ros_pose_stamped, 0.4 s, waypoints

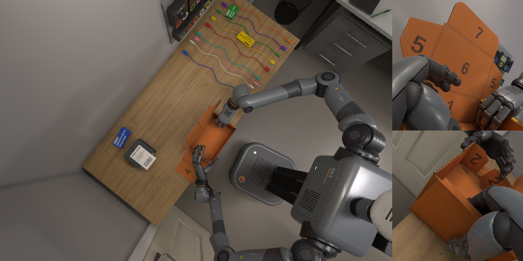R 521 -139 848, 11 5 -99, 7 100 6, 13, tips 16 42 123, 26 73 124, 6 71 124, -14 68 121. L 510 64 899, -10 -97 -21, -89 19 -42, 91, tips 17 8 122, 28 -98 126, 6 -102 125, -18 -106 121. Base. Camera 583 71 2068, 3 -7 -100, -89 -46 0
right_pose: {position: {x: 0.5208, y: -0.1388, z: 0.8480}, orientation: {x: 0.037, y: 0.997, z: 0.026, w: 0.055}}
right_gripper: {position: 0.0130}
right_thumb: {thumb_x: 0.0160, thumb_y: 0.0422, thumb_z: 0.1229}
right_index: {index_x: 0.0259, index_y: 0.0727, index_z: 0.1242}
right_middle: {middle_x: 0.0056, middle_y: 0.0708, middle_z: 0.1243}
right_ring: {ring_x: -0.0145, ring_y: 0.0682, ring_z: 0.1215}
left_pose: {position: {x: 0.5100, y: 0.0642, z: 0.8994}, orientation: {x: 0.380, y: -0.679, z: 0.513, w: 0.363}}
left_gripper: {position: 0.0914}
left_thumb: {thumb_x: 0.0172, thumb_y: 0.0080, thumb_z: 0.1221}
left_index: {index_x: 0.0282, index_y: -0.0980, index_z: 0.1257}
left_middle: {middle_x: 0.0056, middle_y: -0.1019, middle_z: 0.1248}
left_ring: {ring_x: -0.0179, ring_y: -0.1055, ring_z: 0.1205}
base: {forward: 0.0000, left: 0.0000, turn_left: 0.000}

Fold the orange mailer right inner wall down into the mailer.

right_pose: {position: {x: 0.5212, y: -0.1383, z: 0.8483}, orientation: {x: 0.038, y: 0.997, z: 0.026, w: 0.055}}
right_gripper: {position: 0.0088}
right_thumb: {thumb_x: 0.0170, thumb_y: 0.0467, thumb_z: 0.1218}
right_index: {index_x: 0.0258, index_y: 0.0723, index_z: 0.1241}
right_middle: {middle_x: 0.0056, middle_y: 0.0703, middle_z: 0.1241}
right_ring: {ring_x: -0.0145, ring_y: 0.0661, ring_z: 0.1204}
left_pose: {position: {x: 0.5101, y: 0.0638, z: 0.8969}, orientation: {x: 0.381, y: -0.679, z: 0.512, w: 0.364}}
left_gripper: {position: 0.0960}
left_thumb: {thumb_x: 0.0172, thumb_y: 0.0117, thumb_z: 0.1222}
left_index: {index_x: 0.0292, index_y: -0.1050, index_z: 0.1237}
left_middle: {middle_x: 0.0056, middle_y: -0.1059, middle_z: 0.1248}
left_ring: {ring_x: -0.0181, ring_y: -0.1051, ring_z: 0.1208}
